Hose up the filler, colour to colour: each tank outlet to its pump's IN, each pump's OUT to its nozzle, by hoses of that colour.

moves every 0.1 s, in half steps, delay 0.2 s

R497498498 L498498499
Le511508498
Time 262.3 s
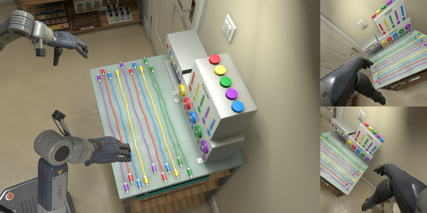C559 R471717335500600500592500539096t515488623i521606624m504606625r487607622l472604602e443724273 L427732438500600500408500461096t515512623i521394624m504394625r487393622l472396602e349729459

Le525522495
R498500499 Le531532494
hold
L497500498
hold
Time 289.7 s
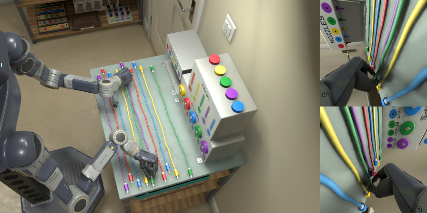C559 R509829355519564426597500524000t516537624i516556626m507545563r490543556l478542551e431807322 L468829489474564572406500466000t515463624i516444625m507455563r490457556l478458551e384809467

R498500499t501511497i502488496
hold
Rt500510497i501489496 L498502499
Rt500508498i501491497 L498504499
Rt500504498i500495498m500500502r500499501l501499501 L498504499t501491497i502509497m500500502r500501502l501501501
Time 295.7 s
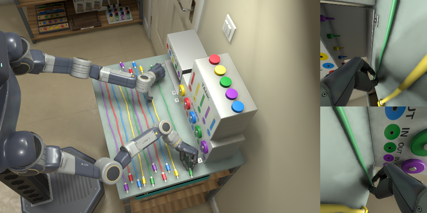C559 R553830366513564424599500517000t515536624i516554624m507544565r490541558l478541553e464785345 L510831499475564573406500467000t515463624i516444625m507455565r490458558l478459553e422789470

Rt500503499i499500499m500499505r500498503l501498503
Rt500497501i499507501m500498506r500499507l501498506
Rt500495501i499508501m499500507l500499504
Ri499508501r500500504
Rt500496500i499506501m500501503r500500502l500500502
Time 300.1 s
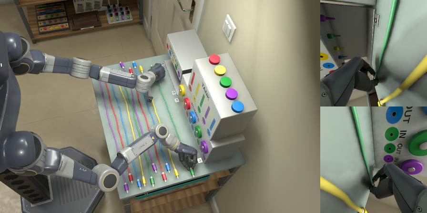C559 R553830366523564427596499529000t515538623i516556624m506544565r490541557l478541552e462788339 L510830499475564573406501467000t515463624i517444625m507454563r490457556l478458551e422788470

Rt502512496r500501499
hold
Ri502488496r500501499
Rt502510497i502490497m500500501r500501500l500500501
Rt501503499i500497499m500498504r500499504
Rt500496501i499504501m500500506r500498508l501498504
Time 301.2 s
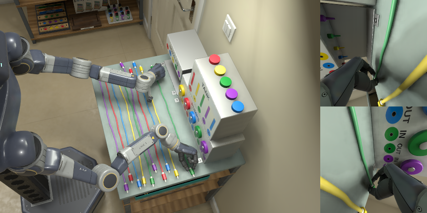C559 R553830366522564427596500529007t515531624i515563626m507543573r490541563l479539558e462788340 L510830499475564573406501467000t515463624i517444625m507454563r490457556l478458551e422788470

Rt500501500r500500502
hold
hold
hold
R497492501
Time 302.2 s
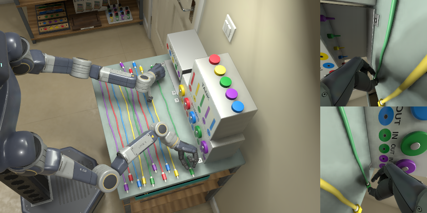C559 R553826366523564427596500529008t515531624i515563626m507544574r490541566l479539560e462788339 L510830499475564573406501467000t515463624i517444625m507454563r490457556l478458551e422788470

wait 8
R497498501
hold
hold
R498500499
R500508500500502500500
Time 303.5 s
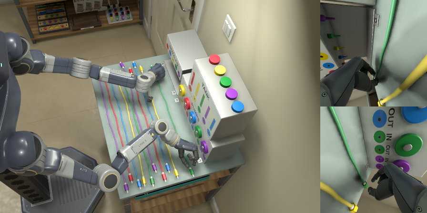C559 R552823367523564427596500529008t515531624i515563626m507544574r490541566l479539560e463787339 L510830499475564573406501467000t515463624i517444625m507454563r490457556l478458551e422788470

R503516499
R503520497
R501524496
R501522496
R501518496t500503500i500495500
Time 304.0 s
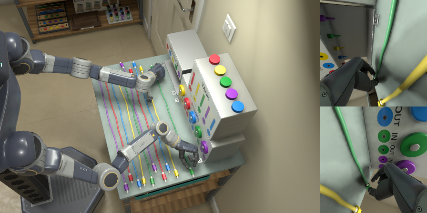C559 R553827367522564427596500528008t515531624i515563626m507544574r490541566l479539560e463787340 L510830499475564573406501467000t515463624i517444625m507454563r490457556l478458551e422788470

R499512497t500504500i500494500
R498508499t500504500i501494500
Rt500499500i501493500
R496504499t501503499i501495498
Rt501509497i502490495m500500498r500500498l500501498
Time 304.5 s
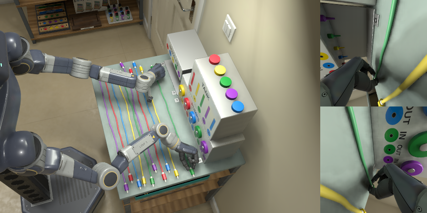C559 R554830366522564426596499528003t515533624i516559626m507544574r490541566l479539560e462788341 L510830499475564573406501467000t515463624i517443625m507454563r490457556l478458551e422788470

Rt501507498i502493496m500500497r500500497l501500497
R496504499t501508498i502491497m500500497l501500497
Rt501509498i502490497m500500497r500500497l500500498
Rt501510498i502489497m500500497r500500497l500500498
Rt501511497i502488496m500500497l500500498
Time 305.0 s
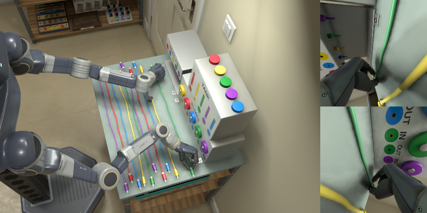C559 R554830366522564426596499528000t515535624i516556625m507544572r490541563l479539557e462788341 L510830499475564573406501467000t515463624i517444625m507454563r490457556l478458551e422788470

R496502499501502503500t501512496i502487495m500500497r500500497l501501498 L496502501
R490490497t501513496i502485495m500500497l501501498 L490488499
R485470495499500502500t501514495i502484494m500500497r499501498l500501498 L485468495
R477444495500496500500t501512496i502486495m500500497r499501498l500501498 L478442491500504500500t501489496i501513495
R470430497500492500500t501509498i502491497m500500497 L473426487500510500500t501491497i501510496
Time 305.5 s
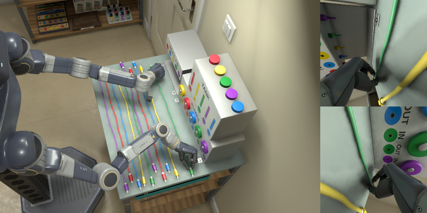C559 R553829366521564427596500528000t515536624i516555625m507544566r491541559l479540554e462788341 L509829499474564572406500467000t515463624i517444625m507454563r490457556l478458551e421789470

R466436500500480500500t500508498i501492497m500501498r500501498l500501499e490506459 L474426481500520500500i501511496
R467448506500470500500t501510497i502490496l500501499 L480436477498530499500t501489496i502513495
R468458509502466501500t501512496i502488496r500501499 L483442476497536501500t501487496i502514495
R470462509501464503500t501513496i502486495r500501499 L485444476499538502500t502486495i503515494
R470462509501462503500t501511497i502488496 L486446477500536500500
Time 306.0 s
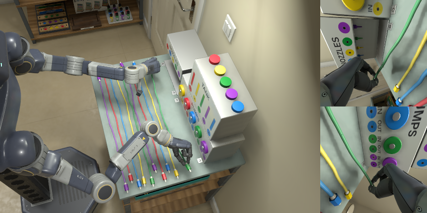C559 R545813367534565432589500545000t515536624i516555626m507545563r490542557l478542551e458791330 L504811494489565575401500485000t515463624i516444625m507455563r490457556l478458551e413792476

R470464509502464501500t501510497i502489496 L486448477498536499500i502515494e475498526
R472462508502464501500t500508498i501492498 L486446477497538501500
R472464508499464502500r500500501 L486446479497538501500
R472466508500464500500i501491497m500499501e487494462 L486448477498536499500
R474470509502464501500t501510497l500499501 L488452477498536499500
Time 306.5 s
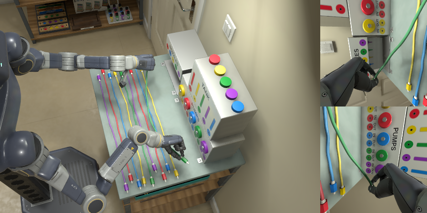C559 R538803370555566449568500573000t515535625i516555626m507545563r490543556l478542551e451794319 L502796488515566574402500521000t515463624i516444625m507455563r490457556l478458551e404793482

R478480510501464503500t501511497i502490497 L492460481497536501500
R484494512501464503500t501510497i502491497 L497470482497536501500
R491508514501464503500 L504482482497538501500
R497518516501464503500t500510497i501491497 L505492483497538503500
R499522516501464503500l501500500 L507496483497536503500
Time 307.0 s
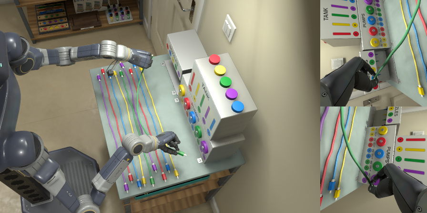C559 R533799374568567470539500592000t516535625i517554626m507544564r490543557l478541552e447793310 L501786482539567563415500553000t515463624i516444625m507455563r490457556l478458551e400791488

R499526516501462503500 L509496484497536503500
R496526518501462503500 L507498485497538503500
R498526518499464502500t501512496i502489496 L507498485497538501500
R498526518499464502500t500510497i501491497 L509498484497538501500
R503526518501464503500 L513500485497536503500
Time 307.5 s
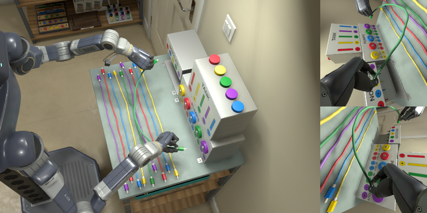C559 R534806380572569496506500600000t515534625i516554626m507544564r490543557l479541552e446789303 L504785477556570544439499580000t515463624i516444625m507455563r490457556l478458551e399787493

R517534518501466503500 L524510491497534503500
R531540520501470503500 L536524499497532501500
R544542520502478501500 L548534509498522499500
R549536518501486498500 L552536514500512500500e535480494
R542524513t501511497i502490497 L544524514500506500500
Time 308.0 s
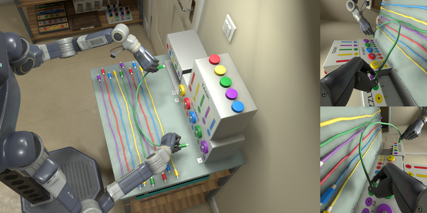C559 R539815386569570517476500597000t515534625i516554626m507544564r490543557l479541552e452785304 L512789474566572523467500594000t515463624i516444625m507455563r490457556l478458551e403783494

R530510510500498500500t501513496i502489496 L532510510
R515500505t501511497i502490497m500501499r500500499l500501499 L515502505
Rt500511497i501491497
Rm499500500
Rm500500501r500500501l500499501
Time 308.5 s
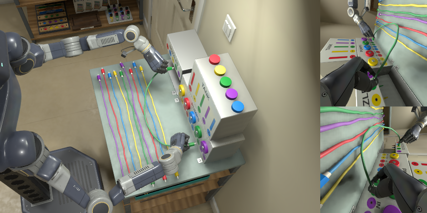C559 R548820389568570521471500596000t515534625i517554626m507545564r490543557l478542551e459783313 L522794477566572520471500596000t515463624i516444625m507455563r490457556l478458551e410779493

hold
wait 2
R501498504 L502496501
R505498510 L506492500
R510498509 L510494501
R512498508 L511498504
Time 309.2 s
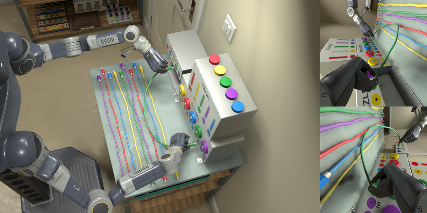C559 R548820390568570521471500596000t515534625i516554626m507545564r490543557l478541552e459783313 L522794477566572520471500596000t515463624i516444625m507455563r490457556l478458551e410779493

R515498505 L515498505
R517496505 L517498505
Rt500512496i502489496 L513498504
R515498500t499514496i502487495m500500499r499500499l501501499 L510500503
Rt499515495i503486494
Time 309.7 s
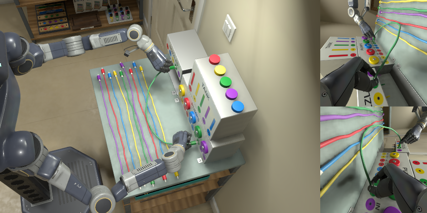C559 R551820392568571521471500596000t517535625i516554626m507545564r490543557l478541552e462781317 L525793477566572520471500596000t515463624i516444625m507455563r490457556l478458551e414776492

Rt499516495i503484494r500501499
Rt498517494i503482493
R513498500t498518494i502481493
Rm500500499r500500499 L506502502t501483494i503518493
L509504505t503474488i505527487
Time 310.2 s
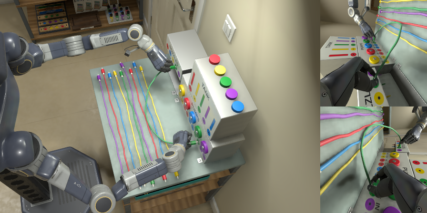C559 R551820392567571521471500596000t519536625i518555626m507545563r490543556l479542551e462781317 L526793478566572520471500596000t515463624i516444625m507455563r490457556l478458551e415776492

L513506511t503472487i506528486
L519504512i506528485
L524504512
L525504512
L525502514
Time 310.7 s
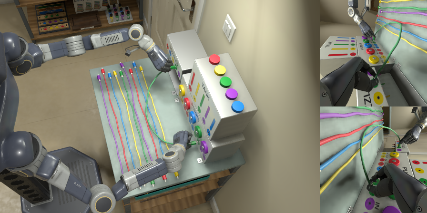C559 R551820392568571521471500596000t521535625i522554627m507545562r490543556l479542551e462781317 L527793478566572520471500596000t516462624i516445625m507455563r490457556l478458551e416775491

L525502514
L525502514
hold
hold
R501504498e497498489 L506500506t502475489i504524488
R491504495 L492498498t501478491i503522490
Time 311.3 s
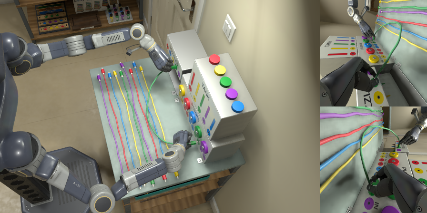C559 R551819392568570521471500596000t521535625i522554627m507545562r490543556l479542551e463781318 L528793478566573519472500596000t516463624i517445625m507455563r490457556l478458551e417774491

R482504492 L490498497t501480492i503520491
R475498492t497514496i497486495 Lt501481493i502519492
R479494493t497510497i496490496 Lt500482494i501518493
Rm500500501 Lt500483494i498517493
Ri501490497r500500501 L495498496
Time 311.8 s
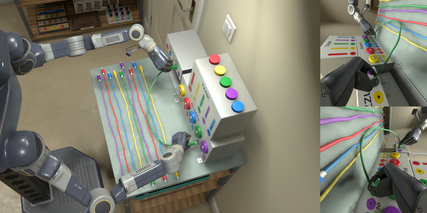C559 R549820391568570520471500596000t518536625i520554627m507545562r490543556l479542551e460782313 L527793479567572520471500596000t517463624i521445625m507455563r490457556l478458551e415776492

Rt500512497 Lt504483494
hold
hold
Lt504484494
Li502516493
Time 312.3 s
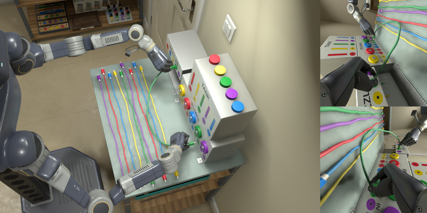C559 R548820390568570520471500596000t516535625i517554626m507545563r490543557l479542551e459783313 L527793478566572520471500596000t513463624i517445626m507455563r490457556l478458551e414776492

hold
hold
R503496499
R506494500
R510494501
R511498504
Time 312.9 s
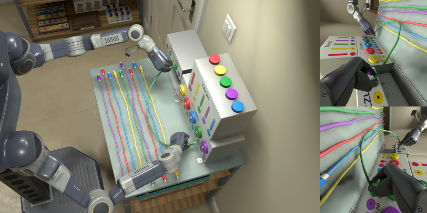C559 R548820390568570520471500596000t516535625i517554626m507545563r490543557l479542551e459782313 L527793478566572520471500596000t513463624i518445625m507455563r490457556l478458551e414776491

R513498504
R513498504
R510496503t500512496i501488496m500500501l500499501
Rt500514495i501487495
Rt500516495i502485495m500500499r499500499l500500499
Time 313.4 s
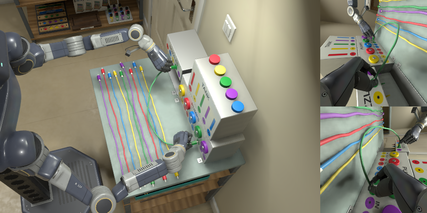C559 R552820391568571521471500596000t516535625i517554626m507545563r490543557l479542551e462781316 L527793478567572520471500596000t513463624i518445625m507455563r490457556l478458551e414776491

Rt500517495i503483494m500500499l500501499
Rt500518494i503481493
Rt499520493i500480492
Ri499481492
R504496499t499524491i500478490
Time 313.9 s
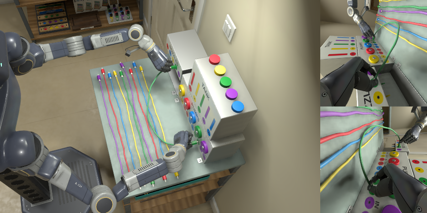C559 R552820391568571521471500596000t519535625i521553626m507545563r489543556l478542551e462781316 L527793478566572520471500596000t513463624i518445625m507455563r490457556l478458551e414776491

R509494497t500534485i502469484
R518492495t502535484i506467483
R522492497i507467482
R527492500
R532492500t502536483
